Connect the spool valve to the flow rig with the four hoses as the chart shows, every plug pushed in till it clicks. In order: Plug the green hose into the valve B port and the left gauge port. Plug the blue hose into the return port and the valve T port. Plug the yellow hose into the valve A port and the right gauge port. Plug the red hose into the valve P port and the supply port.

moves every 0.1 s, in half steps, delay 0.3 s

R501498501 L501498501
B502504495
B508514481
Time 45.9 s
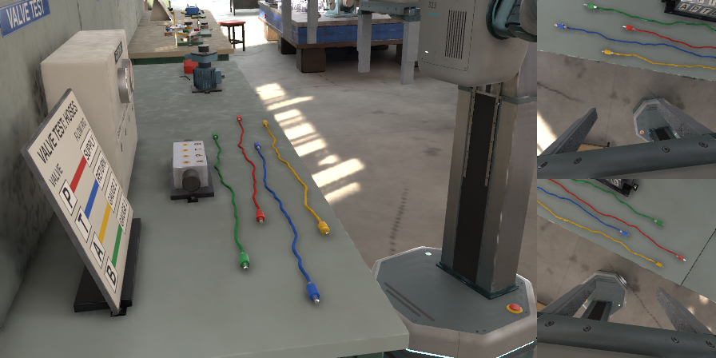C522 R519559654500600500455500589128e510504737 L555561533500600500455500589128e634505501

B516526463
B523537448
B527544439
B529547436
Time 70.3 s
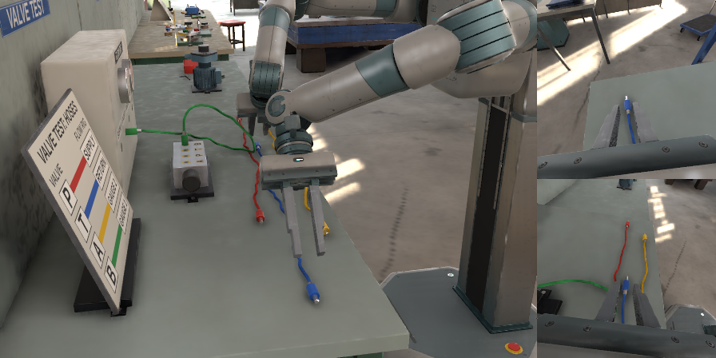C522 R489616622490570570599500513028e514529649 L511616451509571430401500488028e578531471

R502500504499500499495 L501498501
R500510508 L503508494
R500524517 L502522486
R498542526 L505540474
R498552531 L505550469
R498550531 L505548469
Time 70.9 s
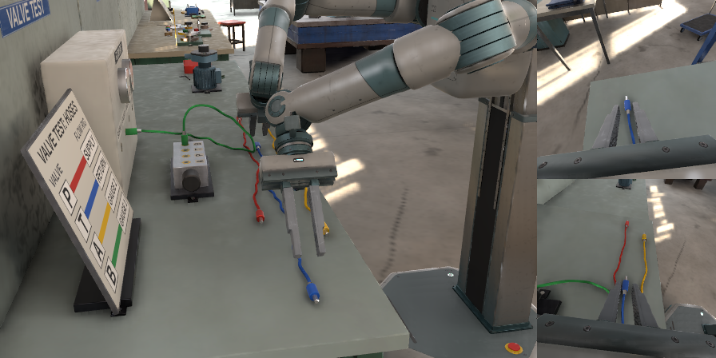C522 R489617623491571570599500513023e514529649 L511617450509571430401500488028e578531471

R499542527 L505540474
R499532521 L504530482
R500522517 L504522487
R500514511 L504512493
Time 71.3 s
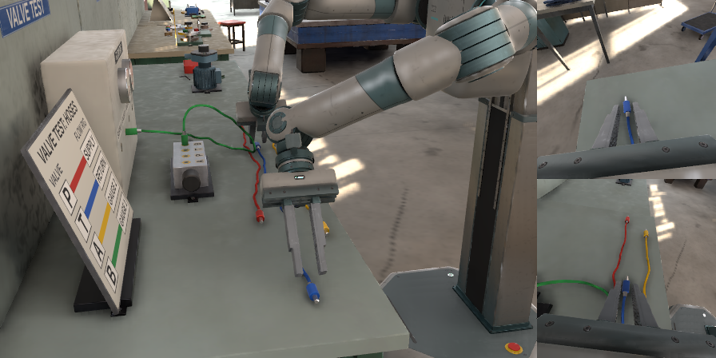C522 R488624627491571570599500513023e513533651 L512624446509571430401500487028e578535471

hold
hold
hold
hold
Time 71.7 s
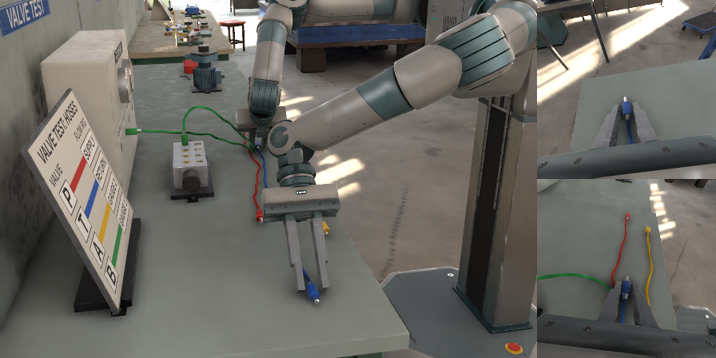C522 R488629629491571570599500513023e512536653 L512629443509571430401500488028e578538471

hold
hold
L500496503
L499496504
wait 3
R502500504500500500477 L501498501500500500472
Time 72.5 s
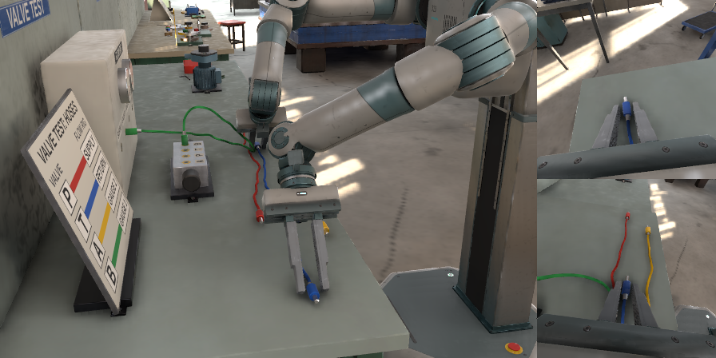C522 R488629629491571570599500513023e512536653 L512629443509571430401500488028e577538471

hold
hold
hold
hold
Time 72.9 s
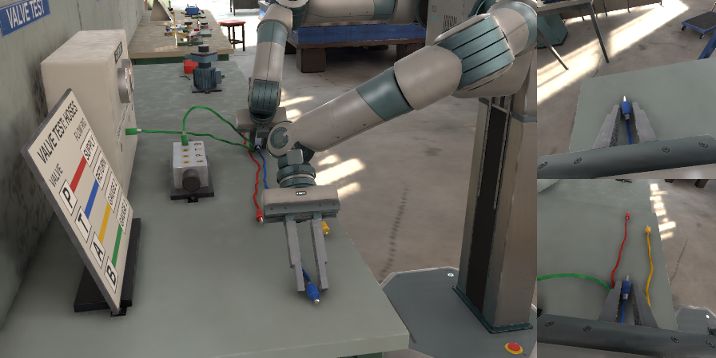C522 R488629629491571570599500513015e512536653 L512629443509571430401500488015e577538471

hold
R503490503500498500500 L504480504503498503500
R504478501500494500500 L507460507506496505500
R507458498500490500500 L513428512510494507500
R510438498500486500500 L519402518513492510500
R513422495500482500500 L526384525519490512500
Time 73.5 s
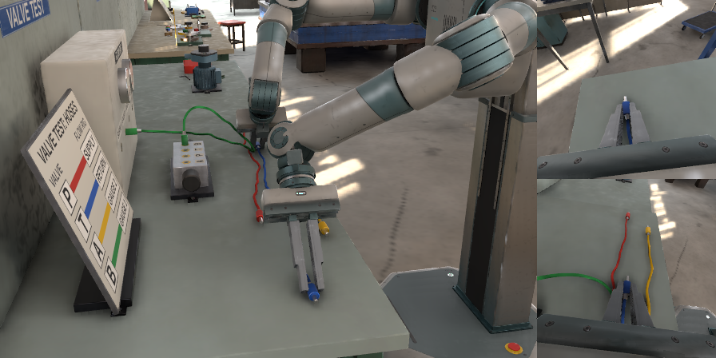C522 R488628629490571570599500514014e512535653 L512628443509571430401500487014e579537470

R515412495500478500500 L535376530522488515500
R521404492500476500500 L546376535524488515500e574452471
R525402491500472500500 L554380542524486515500
R534402491501470499500 L550388552527486515500
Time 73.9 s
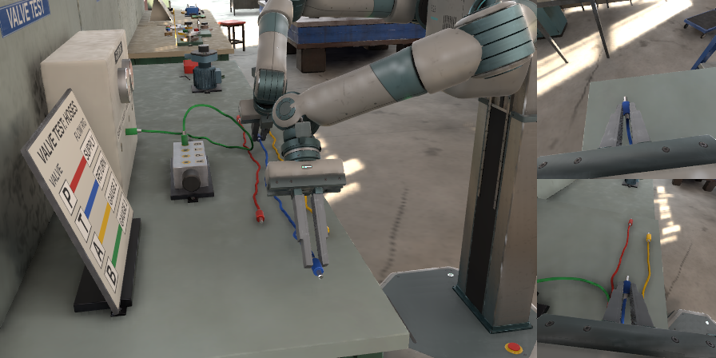C522 R489619629485571569598500522014e512526655 L515613446507577437402495483014e588530465

R538404489501468499500e524404501 L537400563529484516500
R541410489500468500500e532394492 L511416576529484516500
R539414490500468500500e534398496 L484432590529484516500
R527422495500466500500 L455448603527486518500
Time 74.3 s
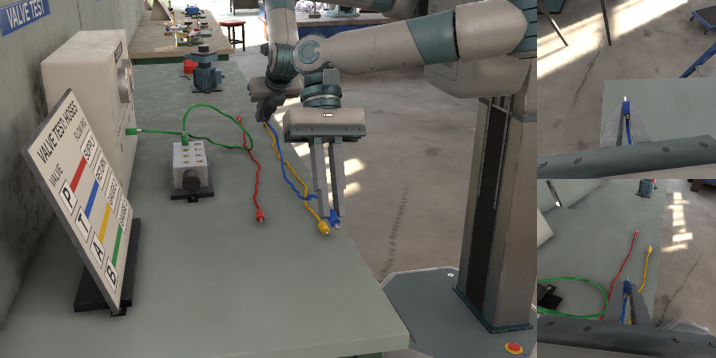C522 R492606627475571566594500535014e513516657 L521597451504585447403490476014e599524462

R509428503501466499500 L431460614529486519500
R483438509501466499500 L419466621529486519500
R464446515500466500500 L412468623529486519500e429476535
R441454521500466500500 L412470623529486519500e430478536
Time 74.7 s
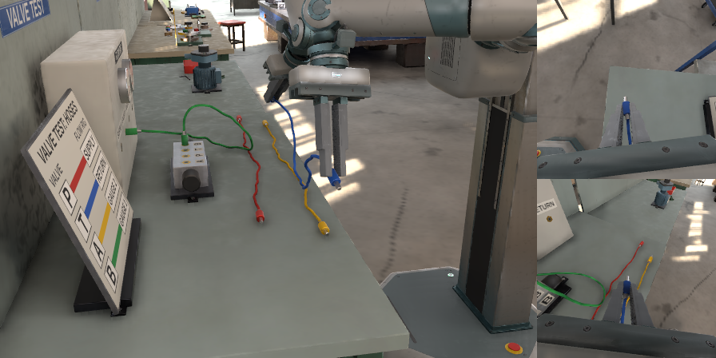C522 R498592625463571561586500552014e518500658 L521585464500592461407486466014e601521462

R424458528500464500500 L413470621529486519500e436480536
R413464534500464500500 L416472624530484520500
R406466535500464500500e494500591 L416476627530484520500
R405472534499464501500 L417484628529486519500
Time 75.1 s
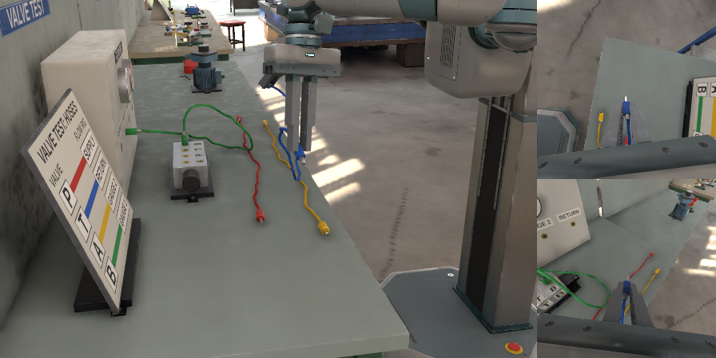C522 R492582627452571552573499569014e520491668 L505580485492597477412482455014e588516468

R403478532499464501500 L419490630529486519500
R405486531499464501500 L422496630529486519500
R403492530499464501500 L425500632530486520500e443510537
R405502528500464500500 L426504634530486520500e446510537
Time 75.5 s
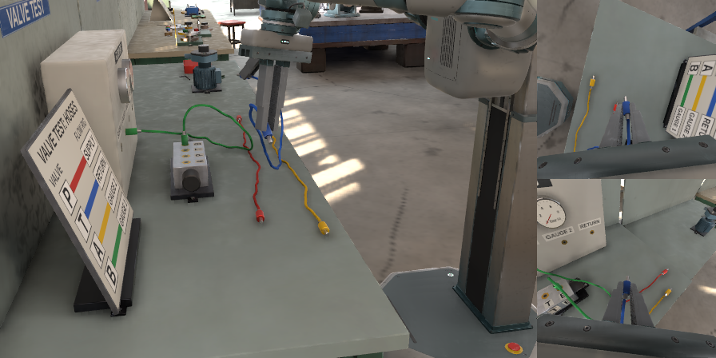C522 R477577632443571541558499582015e520491682 L491577504484598491419481445014e578515474

R406510527500464500500 L426506634530486520500
R405520525501464501500 L426508634529486519500
R404526523500464503500 L426508634529486519500
R406530521499464501500 L426506634529486519500
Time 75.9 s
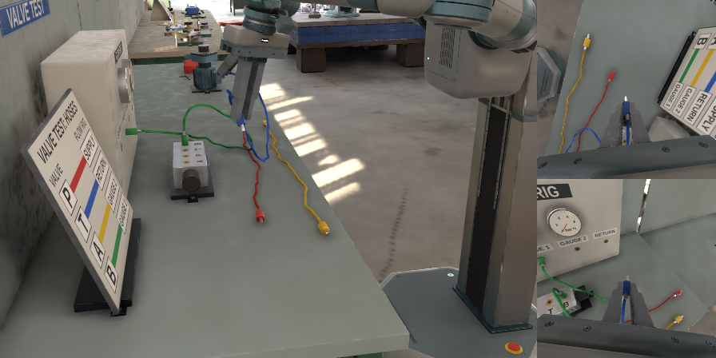C522 R461577636436571529541499591015e519493694 L479577525473596505425483436014e569516480

R406534521499464501500 L426506634530484520500
R406534521499464501500e493546545 L426504634530484520500
R407538520499464501500e493546537 L426506631530486520500
R410540517499466501500 L429512625529486519500
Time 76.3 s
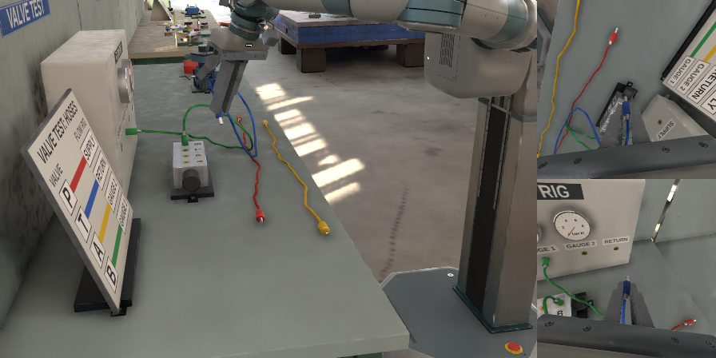C522 R446581639432571516522499598015e518500703 L466579546463591517432486428014e560520487

R413544511499468501500 L434520616529486519500e451536552
R415546505499472501500 L442538602526486519500
R419548501499474501500e480568498 L449556584525488518500
R429548496499480501500e478566488 L461574562522490515500
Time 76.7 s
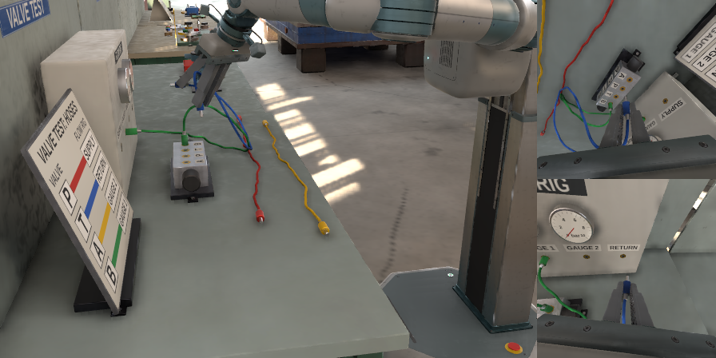C522 R430588642430571503503499600015e517507709 L454581566453584528440492420014e551525495

R442544495499484501500e480560484 L471584542519492512500
R456536491 L482578525513494510500
R470526494500492500500 L490564513510496507500
R483514495 L497538506
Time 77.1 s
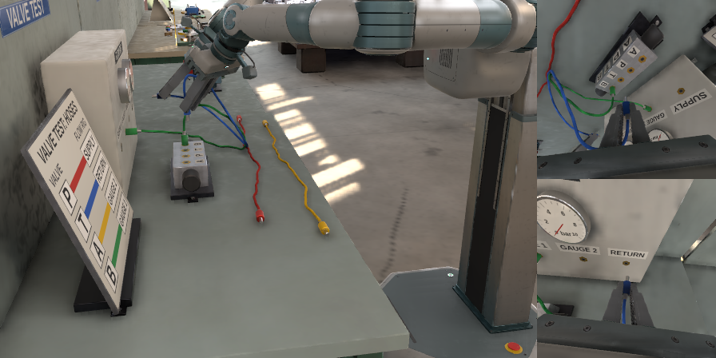C522 R417596643430571493489500599015e515516709 L445590579444575534446498416014e547534499

L501518501503498503500
hold
hold
hold
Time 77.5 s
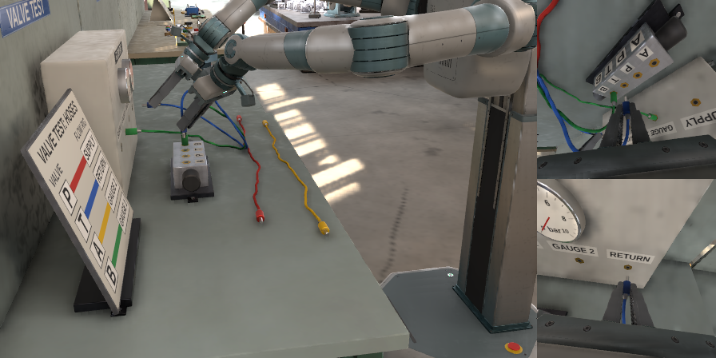C522 R412600641431571490485500599015e513520707 L443600582440571537448500415014e547540500

hold
hold
hold
L504498498
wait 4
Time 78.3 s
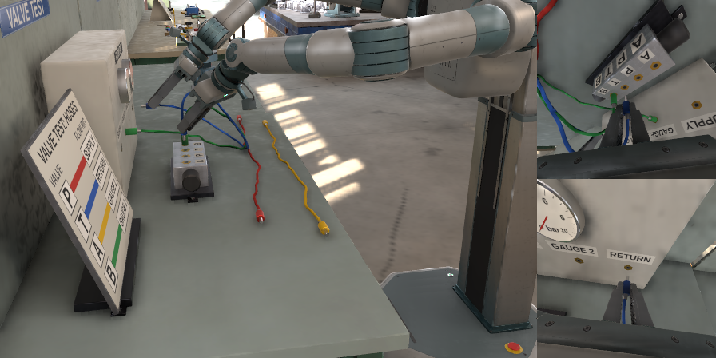C522 R412600641431571490485500599015e513520706 L444600582440571537448500414014e547540499

R493498499 L503510500
R484500496 L503520500
R476500494 L503530500
R473500494 L503530500
R474498495 L503528500
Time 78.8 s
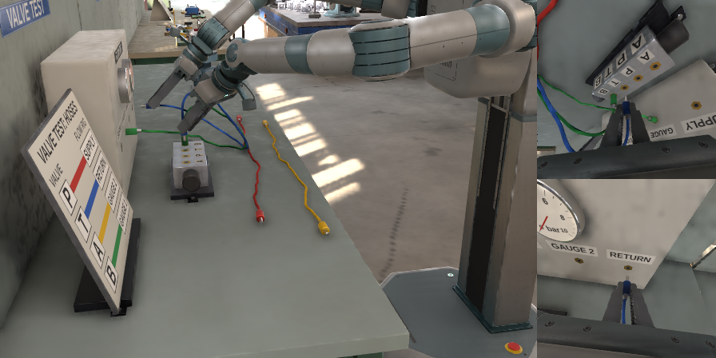C522 R411600641431571490485500599015e513520706 L444601581440571537448500414014e547541499

R479498496 L503522500
R480496498 L503520500
R482496496500500503500 L503520500
R476496496 L501524501
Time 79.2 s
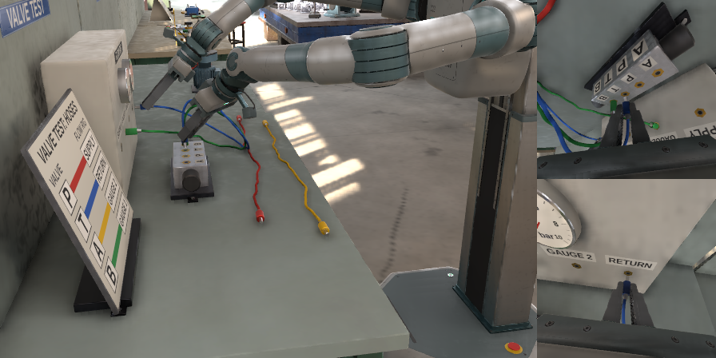C522 R407601640431571490485500599015e512522702 L444606581440571537448500415014e547544500

R466498495499500504500 L501534501499500499500
R457500496499500507500 L501544501497500494500
R453500494499500510500 L501554501495500490500
R455500496 L500558503494500489500
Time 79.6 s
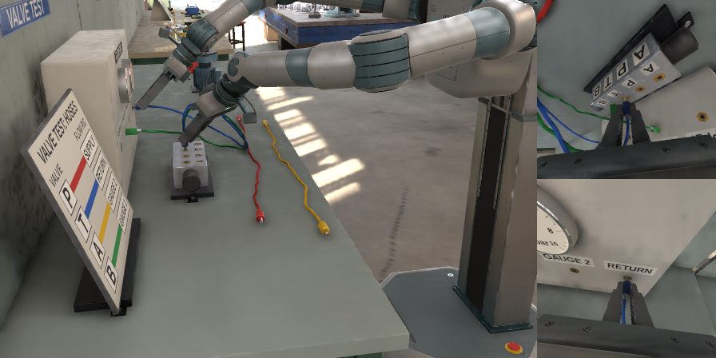C522 R404601640431571490485500599015e511524699 L444608581439570537448500414014e547546500

L500566503495500487500
L500568503495500487500
R466500498 L503564503
R479498499497500506500 L504544501497500489500
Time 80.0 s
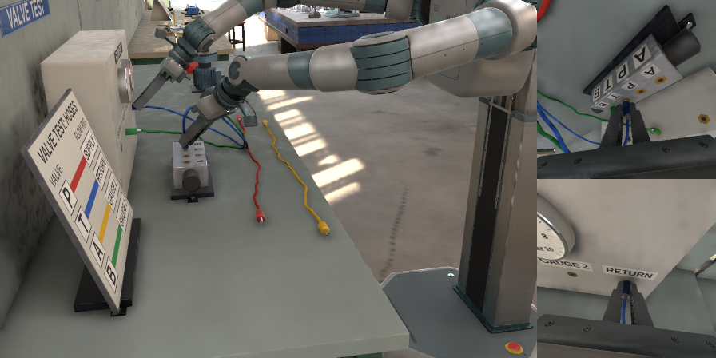C522 R402601640430571490485500599015e510526696 L444610581438570536448499414014e546548501

R492498500499500504500 L504526501498500493500e499496501
R501498501499500501500 L506510500500500494500
R507498501500500500500 L506500500500500497500
R510496501 L504498498501500499500
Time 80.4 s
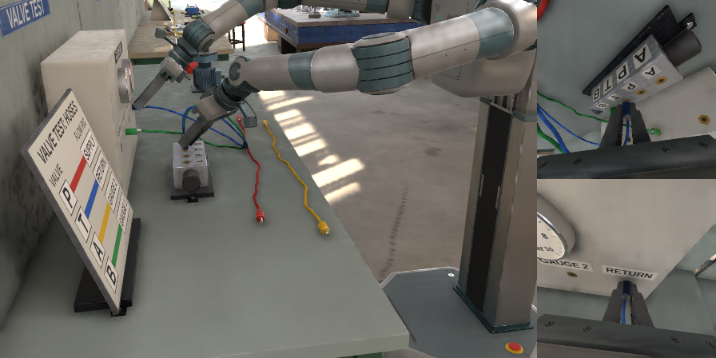C522 R402601640430571490485500599015e510526696 L443610581438570536449499414015e546548501

hold
hold
hold
hold
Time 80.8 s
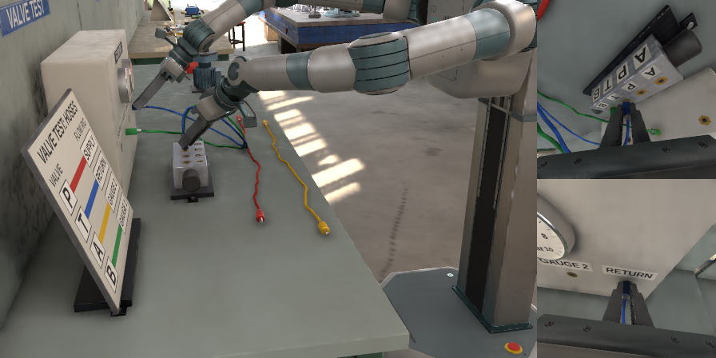C522 R402601640430571490485500599015e511524699 L443610581439570537448500415014e547547500

R504498501 L503498500502500504500
R503498500 L503498500504500507500
hold
hold
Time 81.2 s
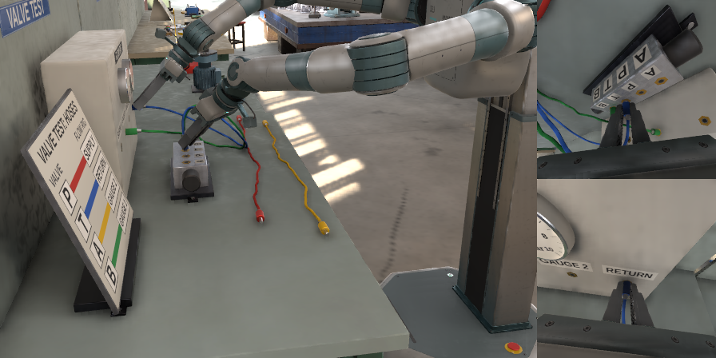C522 R402601640430571490485500599015e511524699 L443610581439570537448500415014e547547499

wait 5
L503500503
hold
hold
L503500503500500500510
hold
hold
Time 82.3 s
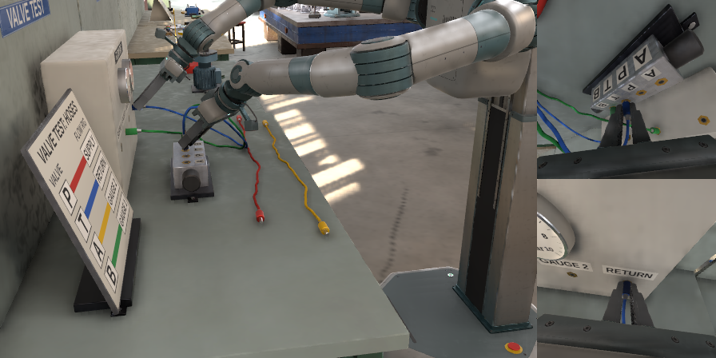C522 R402601640430571490485500599015e511524699 L444610581437567539448500415015e548548498

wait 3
L500490503
L497478506497500497500
L493466507496500496500
L493460507496500493500
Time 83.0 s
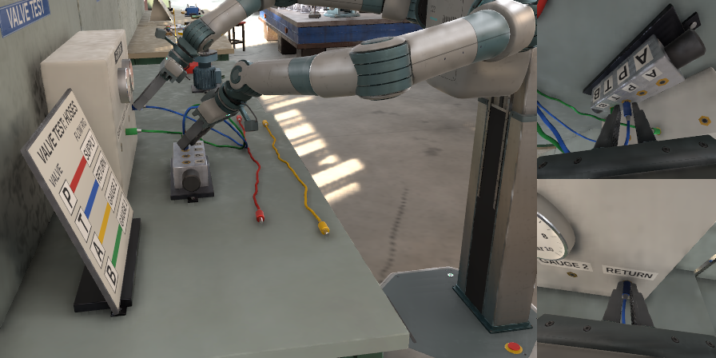C522 R402601640430571490485500599015e511524699 L444610581437567539448501415025e548548498

L495464506
L497476503497500497500
hold
hold
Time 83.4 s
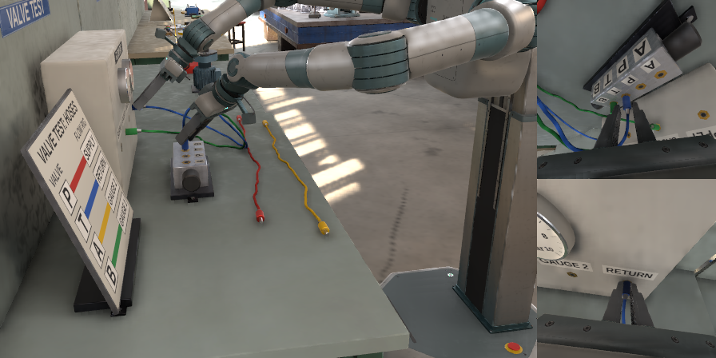C522 R402601640430571490485500599015e511524699 L443606582438569538448500415025e546545500

hold
hold
hold
L501498501500500500475
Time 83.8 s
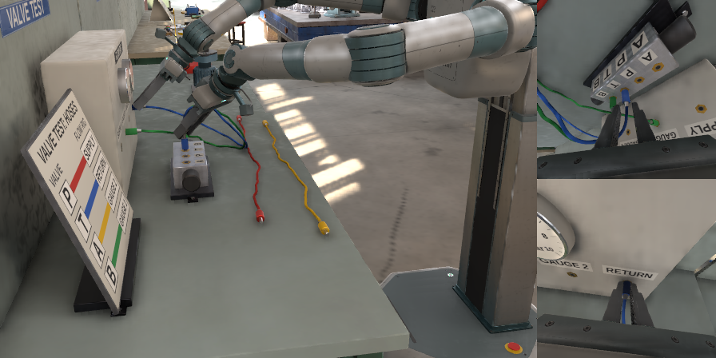C522 R402601640430571490485500599015e511524699 L442604583439571537448500415025e546543501

hold
hold
hold
hold
hold
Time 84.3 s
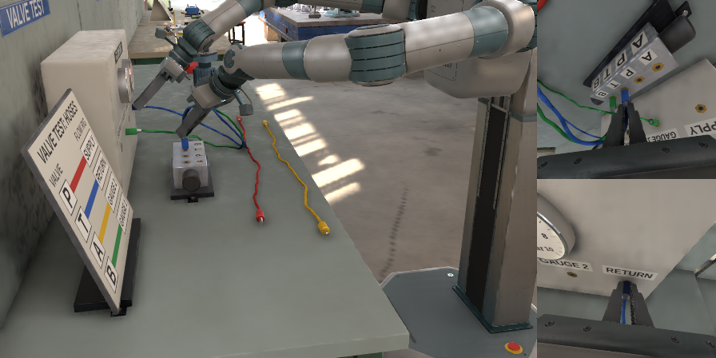C522 R402601640430571490485500599015e511524699 L442604583440571537448500415008e546543501

L503506500
L501514501499500499500
L501522501
L501532501497500494500
L501542501
R503498500 L501552501497500492500e488516522
L501562501495500490500
R503498500 L501570501494500489500
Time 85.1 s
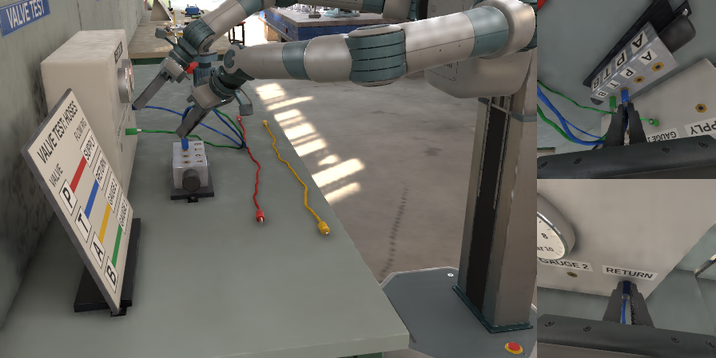C522 R402601640430571490485500599015e511525699 L442604583439571537448500415008e545543502

L503572500
L503566500
L507546498497500492500
L507526498498498496500
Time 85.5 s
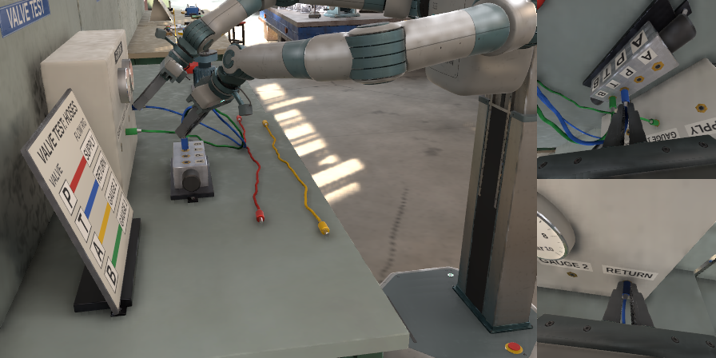C522 R402601640430571490485499599015e510524698 L441604583440571536448499415008e545543503

L507512498501498499500
L507502498
L508500500501500499500
hold
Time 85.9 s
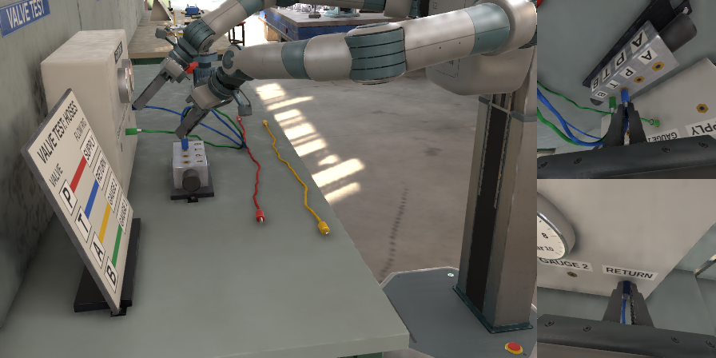C522 R402601640430571490485500599015e511524698 L441604583439571536448499415008e545543502

hold
hold
L506498500504500501500
L504500501506500505500
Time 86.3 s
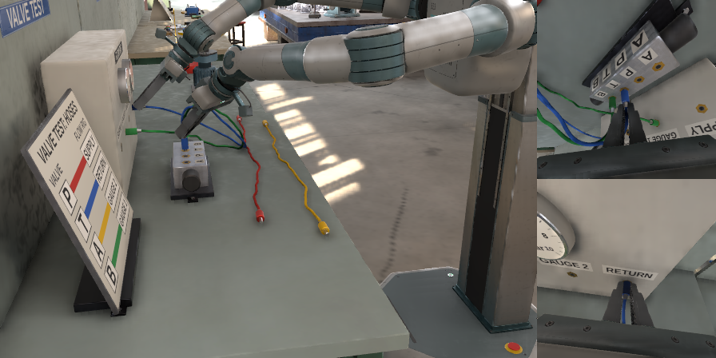C522 R402601640430571490485500599015e511523699 L441604583439570537448499415008e545544502

L504508501
L503520503501500501500
L503532503500500497500
L503542503497500494500
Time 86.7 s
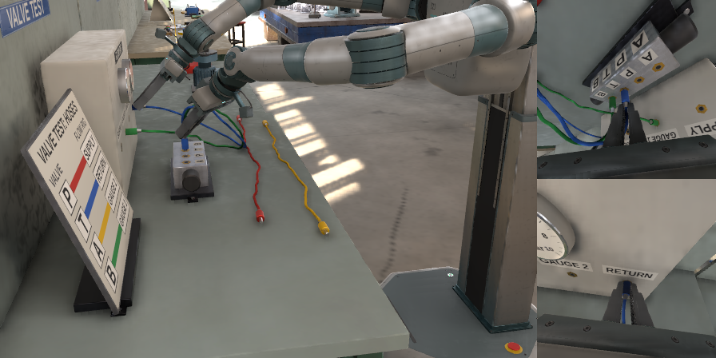C522 R402601640430571490485500599015e511523699 L441604583438568538448500414008e546545500

L503544503
hold
hold
hold
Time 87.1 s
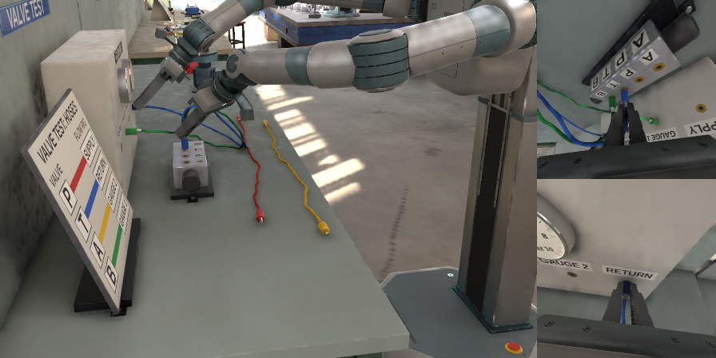C522 R402601640430571490485500599015e511524698 L441604583436567538448500415008e546546500

L504548498497500492500
L504554498495500490500
L506556497
L507558496
hold
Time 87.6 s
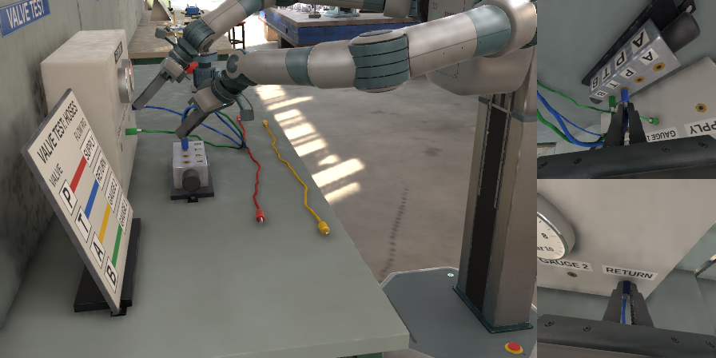C522 R402601640430571490485500599015e510524698 L441604583436567538448499415008e546546501

L510560495
hold
L510560495495498487500
hold
hold
